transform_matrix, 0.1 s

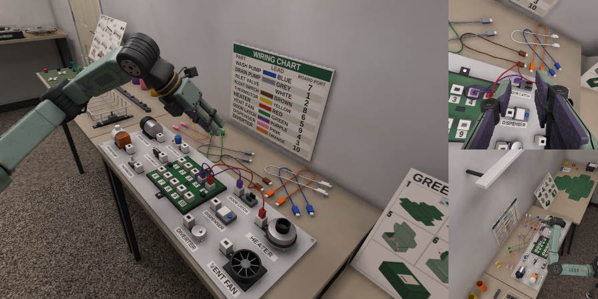R 776 -183 1110, 58 -26 -77, 15 -90 42, 30. Base. Camera 391 -648 1450, 56 60 -57, 74 -67 3
matrix: 0.798 0.149 0.584 0.776 0.358 -0.897 -0.260 -0.183 0.485 0.416 -0.769 1.110; gripper: 0.030
base: 0.000 0.000 0.000

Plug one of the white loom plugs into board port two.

matrix: 0.830 0.240 0.503 0.829 0.432 -0.847 -0.309 -0.198 0.353 0.474 -0.807 1.109
